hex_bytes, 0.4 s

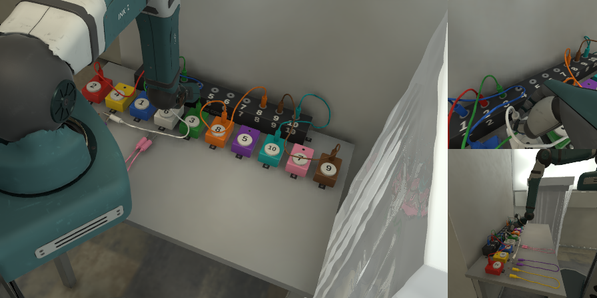R -61 851 951, -42 69 59, 90 21 39, 2, tips 14 35 125, 16 59 125, 7 45 63. Base. Camera 1653, 7 75 66, 100 -9 0

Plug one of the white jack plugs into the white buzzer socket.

7B2810847800800800FFF80984F7DD80E7BE7E4800800800800800800
